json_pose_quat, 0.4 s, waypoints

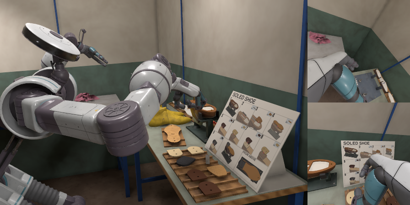R 720 -142 214, 14 35 -93, 89 -46 -3, 24, tips 24 26 133, 25 87 135, 9 54 93. L 358 663 395, 77 -28 -58, -11 -94 31, 119, tips 21 14 152, 30 -130 154, 6 -130 154. Base. Camera 383 -1265 531, 15 96 -23, 98 -17 -6
{"right": {"position": [0.720, -0.142, 0.214], "rotation": [0.113, -0.841, -0.506, -0.154], "gripper": 0.024, "thumb": [0.024, 0.026, 0.133], "index": [0.025, 0.087, 0.135], "middle": [0.009, 0.054, 0.093]}, "left": {"position": [0.358, 0.663, 0.395], "rotation": [0.168, 0.888, 0.016, 0.428], "gripper": 0.119, "thumb": [0.021, 0.014, 0.152], "index": [0.030, -0.130, 0.154], "middle": [0.006, -0.130, 0.154]}, "base": [0.000, 0.000, 0.000]}

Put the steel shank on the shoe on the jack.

{"right": {"position": [0.746, -0.191, 0.128], "rotation": [0.045, -0.830, -0.552, -0.064], "gripper": 0.018, "thumb": [0.024, 0.032, 0.133], "index": [0.025, 0.084, 0.135]}, "left": {"position": [0.359, 0.664, 0.395]}}
